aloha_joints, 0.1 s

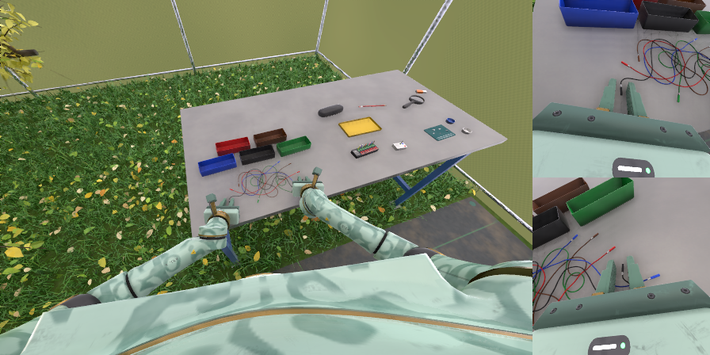R joints 12 26 -44 88 136 57 58, 499 -221 865, 82 -13 -56, -15 -99 1, 21. L joints 15 25 -63 96 -14 -61 -89, 435 95 865, 81 -12 -57, -15 -99 0, 20. Torso joints 465. Camera 99 -9 1491, 56 -8 -82, -13 -99 0
[0.269, 0.444, -1.097, 1.668, -0.240, -1.057, -1.555, 0.18, 0.217, 0.449, -0.770, 1.544, 2.377, 1.000, 1.016, 0.19, 0.465]

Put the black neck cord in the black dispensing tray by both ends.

[0.271, 0.442, -1.098, 1.664, -0.234, -1.055, -1.557, 0.18, 0.219, 0.447, -0.772, 1.532, 2.385, 0.998, 1.013, 0.18, 0.464]
